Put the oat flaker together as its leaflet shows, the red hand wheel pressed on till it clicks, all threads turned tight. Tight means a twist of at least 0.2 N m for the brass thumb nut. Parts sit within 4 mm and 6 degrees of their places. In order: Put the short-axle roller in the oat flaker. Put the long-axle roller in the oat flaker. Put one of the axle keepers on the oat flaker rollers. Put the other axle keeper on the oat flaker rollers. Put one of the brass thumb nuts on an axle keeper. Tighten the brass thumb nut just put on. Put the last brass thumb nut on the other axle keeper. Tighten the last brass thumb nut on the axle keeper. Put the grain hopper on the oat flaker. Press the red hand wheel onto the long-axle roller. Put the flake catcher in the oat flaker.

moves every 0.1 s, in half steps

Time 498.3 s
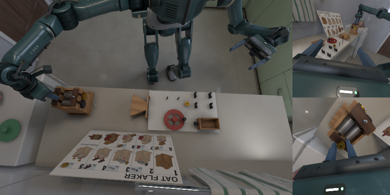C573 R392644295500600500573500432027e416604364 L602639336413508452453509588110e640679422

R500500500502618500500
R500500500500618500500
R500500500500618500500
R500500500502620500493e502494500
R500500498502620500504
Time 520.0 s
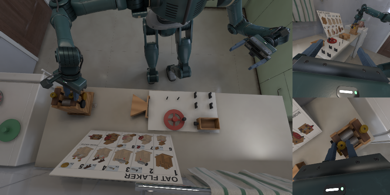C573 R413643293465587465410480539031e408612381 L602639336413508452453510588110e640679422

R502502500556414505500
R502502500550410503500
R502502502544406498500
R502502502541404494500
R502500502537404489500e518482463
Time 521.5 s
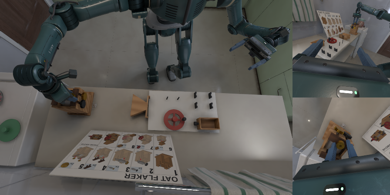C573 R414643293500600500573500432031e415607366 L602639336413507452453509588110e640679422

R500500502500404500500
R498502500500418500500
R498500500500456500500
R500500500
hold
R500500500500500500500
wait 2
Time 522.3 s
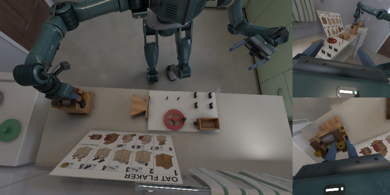C573 R414643293500600500596500472031e415607366 L602639336413508452453509588110e640679422

R500500500500550500487
R500500500500600500500
R502502500500618500500
R502502500500618500500
R502502500500618500500e498494502
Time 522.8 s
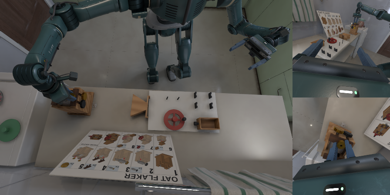C573 R413643293500600500546500411024e415607366 L602639336413508452453510588110e640679422

R504502498502620500500
R504502498500620498490
R504502498500618498500
R504502498500618500500
R504500498500618500500
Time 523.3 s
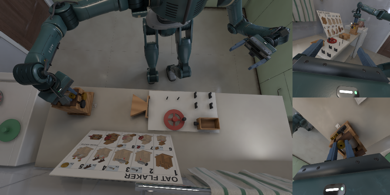C573 R414643294500600500439499420024e415607367 L602639336413507452453510588110e639679422

R504502496502618498500
R502502496502620500500
R502502496500620500500e500494502
R502502496500618500500
R502502496500620500500
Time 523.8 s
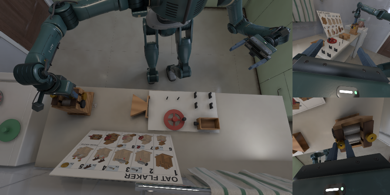C573 R414643294500600500402500520024e415607366 L602639336413507452453510587110e639678422

R502500496500620500500
R500500496500618500500
R500502496500618500500
R500502496500620500500
R500502496502620500500
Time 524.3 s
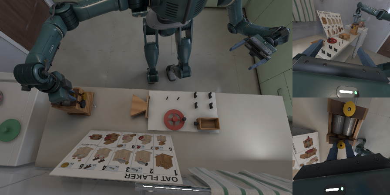C573 R414643294500600500476500597024e415607366 L602639336413507452453510588110e639678422

R500502496502620500500e504492498
R500500498502620500500
R500500498502618500500
R500500498500602500510
R500500498500520500500
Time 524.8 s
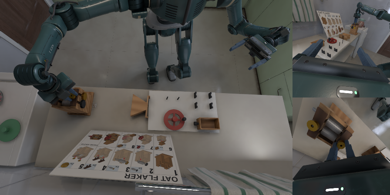C573 R414643293500600499574501568027e415607366 L602639336413507452453510587110e640679422

R500500500500430500500
R500500502500390500500
R500502502500382500500
R500502500500380500500
R500500500500380500500e500494500
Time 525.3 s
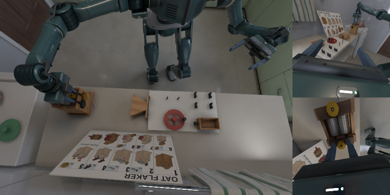C573 R414644293500600500493500600034e415608366 L602639336413508452453509588110e640679422

R500498500498380500496
R500500500498380500500
R500502500500382500500
R500500500500382500500
R500500500498380500500
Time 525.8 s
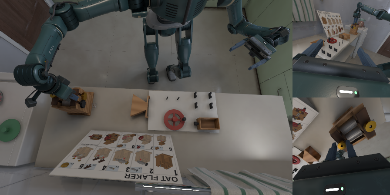C573 R414644293500600500407500537030e415607366 L602639336413508452453509588110e639679422

R500500500498380500500
R500500500498380500500e500492500
R500500500500382500500
R500498500500380500500
R500500500498380500500
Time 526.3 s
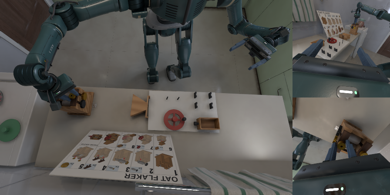C573 R414643293500600500427500432030e415607366 L602639336413507452453509588110e640679422

R498500500498382500500
R498500500500382500500
R500500500500380500500
R502500500498380500500
R500500500498382500500e498496502
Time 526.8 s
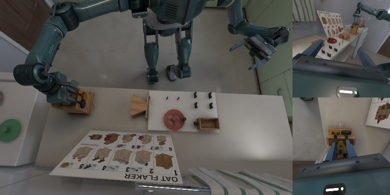C573 R414643293500600499530499405030e415608366 L602639336413508452453510588110e640679422

R500500500500382500500
R500500500500380500500
R500502500500388500500
R500500500500430500500
R500500500500476500500
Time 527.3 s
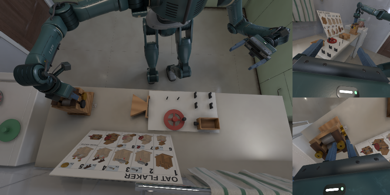C573 R414644293500600500596500471030e415607366 L602639336413508452453509588110e639678422

hold
hold
R500500500500550500488
R500500500500600500500
R500500500500618500500
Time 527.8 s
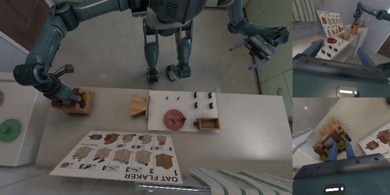C573 R414644294500600500580500440023e415608366 L602639336413508452453510588110e639678422

R502500498502620500500e502494500
R502500498502620500500
R502500498500618500493
R502500498500618500504
R502500498500620500500
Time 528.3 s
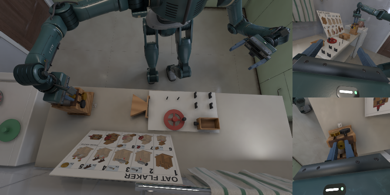C573 R414644294500600500480500402022e415607366 L602639336413508452453510588110e639679422

R502500498500620500500
R502500498502618500500
R502500498502618500500e502494498
R502500496500618500500
R502500496500620500500
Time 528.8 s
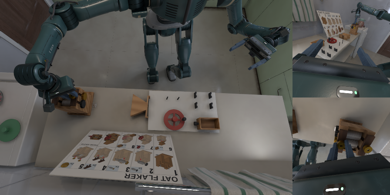C573 R414644294500600500403500475022e415607367 L602639336413507452453509588110e639679422

R502500496500620500500
R502500496500618500500
R502500496500620498500
R500500498500620498500e500494498
R500500498502618500500
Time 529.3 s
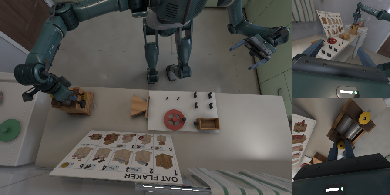C573 R414644294500600500436500577022e415607367 L602639336413507452453510588110e639679422

R500500498500620500500
R500500498500620500500
R500500498502620500500
R500500498500618500500
R500500498500618500500
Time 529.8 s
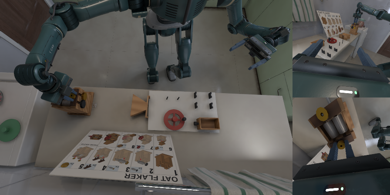C573 R414644294500600499541501591022e415608367 L602639336413508452453510588110e639679422

R500500498502604500510e502494498
R500500498500520500500
R502500498500430498507
R500500500500388498500
R500500500500382500500
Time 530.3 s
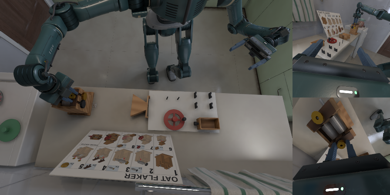C573 R414644293500600500536500593029e415607366 L602639336413508452453509588110e639679422

R500500500498382500500
R500500500498380500500
R500500502498380500500
R500500502500382500500e500494502
R500500500500380500500
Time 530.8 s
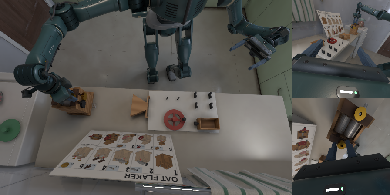C573 R414644293500600500432500574029e415607366 L602639336413508452453510588110e639679422

R500500498498380500500
R500500500498380500500
R500500500498382500500
R500500500498382500500
R500500500500380500500
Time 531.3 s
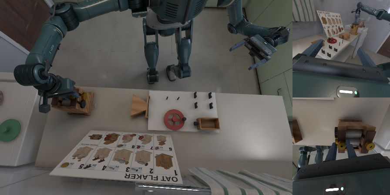C573 R414644293500600499404500470029e415607366 L602639336413508452453509588110e639679422

R500500500500380500500e502494500
R500500500498380500500
R500498500498382500500
R500500500500382500500
R500502500500380500500
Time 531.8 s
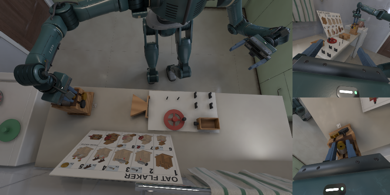C573 R414644293500600500485500401029e415607366 L602639336413507452453510588110e640679422

R500500500498380500500
R500500500498382500500
R500500500500382500500e500494500
R500500500500380500500
R500500500500388500500
